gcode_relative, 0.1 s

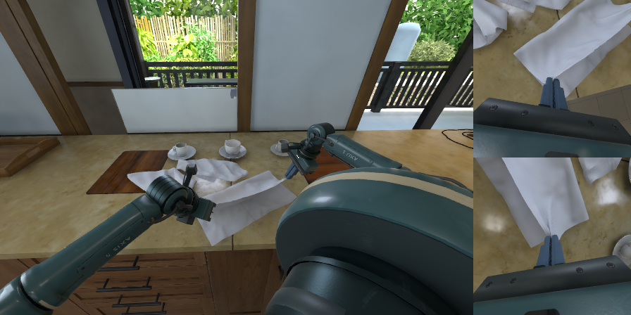R 307 -597 88, 33 3 -94, 84 -46 28, 2. L 407 -268 91, 19 -50 -84, -93 -36 0, 2. Head -47 34. Camera 90 -65 528, 56 -61 -55, -73 -68 0

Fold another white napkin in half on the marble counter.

T1 G91 G1 X-6.5 Y2.4 Z-7.8 A0.1 B0.8 C-0.7 S0.0
T2 G91 G1 X-6.2 Y2.2 Z-7.5 A1.0 B0.6 C-0.6 S0.0
